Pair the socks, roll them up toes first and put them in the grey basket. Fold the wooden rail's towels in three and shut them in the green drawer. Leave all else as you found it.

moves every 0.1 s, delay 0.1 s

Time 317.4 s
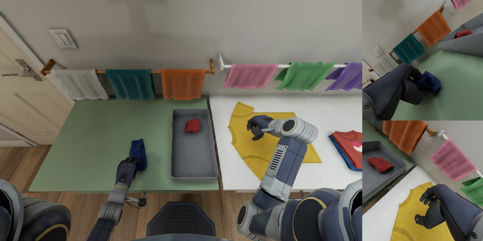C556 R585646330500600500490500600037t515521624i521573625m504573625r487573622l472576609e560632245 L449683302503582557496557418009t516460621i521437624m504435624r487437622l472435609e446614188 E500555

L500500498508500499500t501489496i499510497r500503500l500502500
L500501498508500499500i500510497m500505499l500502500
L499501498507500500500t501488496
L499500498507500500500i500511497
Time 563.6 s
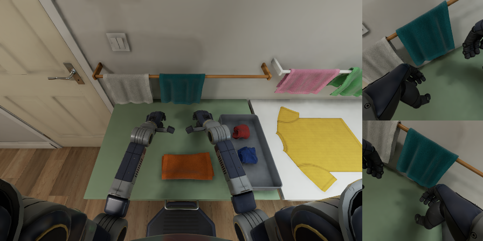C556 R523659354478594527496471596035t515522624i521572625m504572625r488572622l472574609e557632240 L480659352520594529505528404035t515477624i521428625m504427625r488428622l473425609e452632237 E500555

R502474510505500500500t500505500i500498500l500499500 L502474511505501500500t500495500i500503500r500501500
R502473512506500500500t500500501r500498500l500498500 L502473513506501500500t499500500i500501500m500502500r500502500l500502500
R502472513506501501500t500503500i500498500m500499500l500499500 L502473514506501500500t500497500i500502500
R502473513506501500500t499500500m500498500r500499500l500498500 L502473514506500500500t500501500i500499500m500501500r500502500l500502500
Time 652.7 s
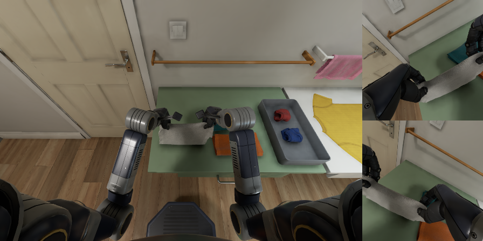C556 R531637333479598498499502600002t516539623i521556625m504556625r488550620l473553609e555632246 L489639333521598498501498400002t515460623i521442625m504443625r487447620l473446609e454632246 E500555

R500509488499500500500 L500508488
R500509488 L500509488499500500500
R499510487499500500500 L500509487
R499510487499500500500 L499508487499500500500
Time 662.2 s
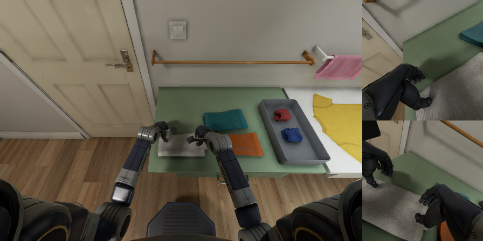C556 R525673334480598504499495600029t515524624i521568625m504569625r487568622l473571609e559632230 L482683347521598500507498400053t515488625i521419625m504419625r487418622l473416609e453632245 E500555

Rt500504500i500497500m500498500
Rt501508499i500495499m500496500
Rt500499500i500502500m500500501
R500499499t499496501 L500499499
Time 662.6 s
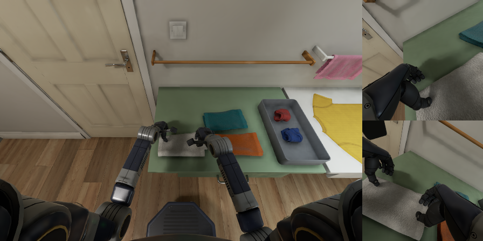C556 R525673333480598505499495600020t516530624i521564625m504567625r487568622l473570609e559632229 L482683347521598500507498400053t515488625i521419625m504419625r487418622l473416609e453632245 E500555

R501496498502500500500m500502500 L500495499
R503493496505500499500t500496501i500503501m500502500r500501500l500501500 L500490499
R506489494508500497500i500502500 L500485499501500500500
R508487493511501497500t500497500i500502500m500502500r500502500l500502500 L500480498
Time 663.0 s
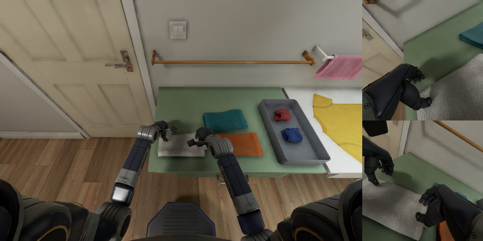C556 R526672332480598508499492600026t515526624i521568625m504568625r487568622l473570609e560631227 L482681347521598500507498400054t515488625i521419625m504419625r487418622l473416609e453632244 E500555

R510487493512501497500 L500477498501501500500
R511488492513501496500t500497500i500502500m500503500r500503500l500503500 L499475498501501501500t500501500i500498500m500499500r500499500l500498500
R513489493513501497500m500502500r500502500 L498473498502501501500
R515490492513501498500t500498500i500503500m500502500r500502500l500502500 L498472497502501500500t500502500i500498500m500498500r500498500l500498500
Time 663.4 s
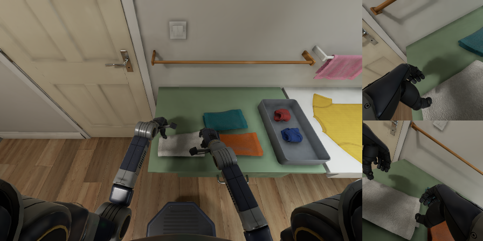C556 R531666330486595528499472596033t515523625i521570625m504571626r487571622l473573609e563628214 L482669346520598502506500400055t515488625i521418625m504418625r487418622l473415609e453632244 E500555

R516490492514501498500i500502500 L497471495502502500500
R517491492514501498500t500498500i500502500m500502500r500502500l500502500 L495470494502502500500t500502500i500498500m500498500r500498500l500499500
R517492492513501498500t500498500 L495470493502501500500
R518494492513501498500t500497500i500502500m500503500r500503500l500503500 L495470494502501500500t500502500i500498500m500498500r500498500l500498500
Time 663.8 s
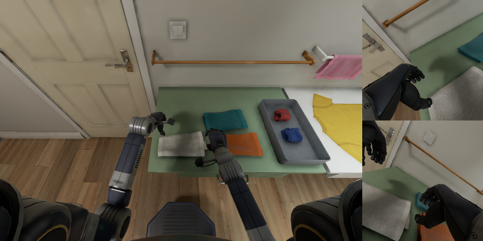C556 R538662328489589545500455589036t515521625i521573625m504572626r487573622l473575609e563625206 L481658345520598504504503400058t515490625i521417625m504417625r487416622l473414609e453632244 E500555

R518495492514501498500 L496470494502502500500
R517497492514501498500t500497500i500502500m500502500r500502500l500502500 L496470494502502500500t500503500i500498500m500497500r500498500l500498500
R517498492513501499500 L497471495t500502500
R517498492513501499500t500498500i500502500m500502500r500502500l500502500 L498472496501501500500t500503500i500497500m500497500r500497500l500499500
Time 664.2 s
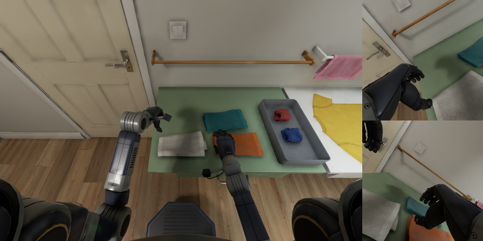C556 R546659325492578562499437578041t515519625i521575625m504575626r487576622l473578609e557620198 L479645343520598507502507400062t515492625i521415625m504415625r487414622l473411609e453632245 E500555

R517499492513502499500 L499472496i500498500r500498500l500499500
R517500492514502499500t500498500i500502500m500502500r500502500l499502500 L498473496t500502500i500498500m500498500r500497500l500498499
R517500491514502498500 L498473497
R517499491513502498500t500498500i500502500m500502500r500502500l500502500 L499474497t500502500i500498500m500498500r500498500l500497499
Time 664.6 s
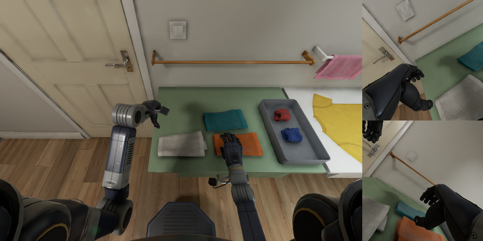C556 R554658322495562579500421562046t515516625i521577625m504578626r487578622l473580609e549619196 L478632341520598508501508400068t515495625i521412626m504411625r487411622l473411609e454631252 E500555

R515500492512501499500l500501500 L499475496501500500500l499496499
R514500493512501499500l500501500 L499477497t500502500i500498500m500498500r500499500
R511500494510501499500i500501500e494505509 L500482498
R508500496507501500500e495504507 L500487498
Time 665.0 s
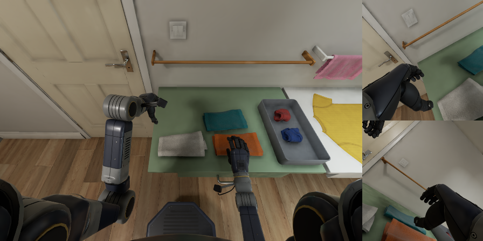C556 R560658320498548588500412548049t515515625i521578625m504579626r487579622l473581609e548620198 L478622340520598509501509400071t515496625i521410626m504410625r487410622l473408608e455630257 E500555

R504500497503501500500
hold
R500500499 L500499499
hold
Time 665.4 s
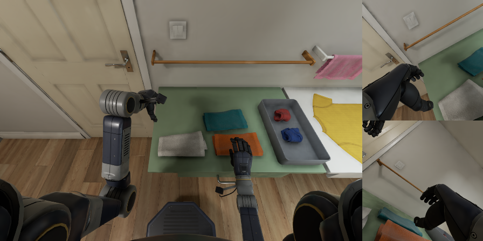C556 R563658319499542591500409542049t515515625i521579625m504579626r487579622l473582609e547621200 L478619340520598508501508400072t515497625i521409626m504409625r487409622l472408608e455629260 E500555

B499500500
B492499500
B480498500
B466497500
